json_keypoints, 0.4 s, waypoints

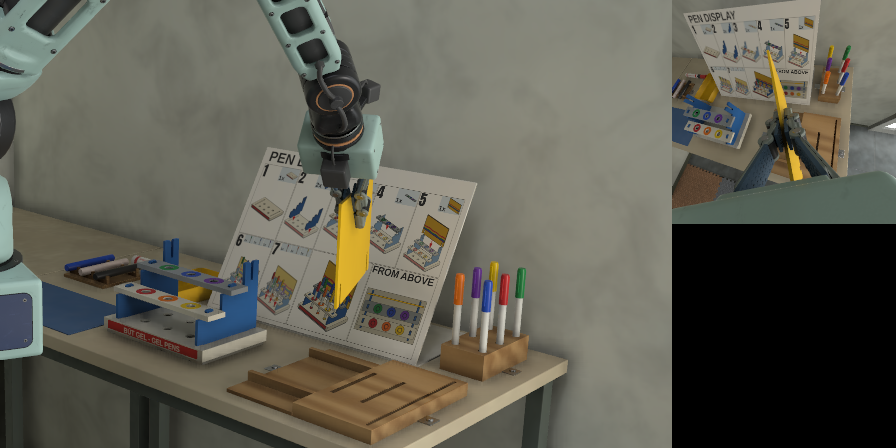R 580 91 238, 47 51 -72, 73 -68 0, 3. Base. Camera -196 -1159 567, 50 84 -23, 86 -50 5
{"arm": {"points": [523.3, 30.2, 324.2, 571.9, 98.8, 237.9, 588.6, 83.3, 237.9]}, "base": [0.0, 0.0, 0.000]}

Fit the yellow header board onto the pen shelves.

{"arm": {"points": [529.2, 129.8, 332.7, 544.2, 212.6, 246.6, 563.3, 206.7, 246.6]}, "base": [0.0, 0.1, 0.000]}
